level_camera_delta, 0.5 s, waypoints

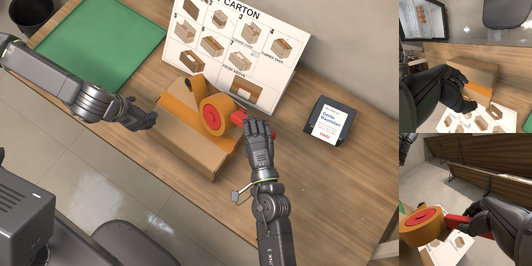R 120 909 362, -7 55 84, -17 -83 53, 17, tips 14 34 104, 17 64 105, 3 62 105, -11 60 102, -23 62 91. L -155 917 422, 17 66 74, -51 -58 63, 43, tips 13 -12 104, 18 -67 105, 3 -67 105, -11 -67 102, -23 -69 92. Base. Camera 1182, 0 93 36, 100 0 0

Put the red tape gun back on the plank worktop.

R571546441511534564485t503526486i500488497m501493498r500499500l500500500 L500500500500500500500t500500500i500500500m500500500r500500500l500501499 B500500500
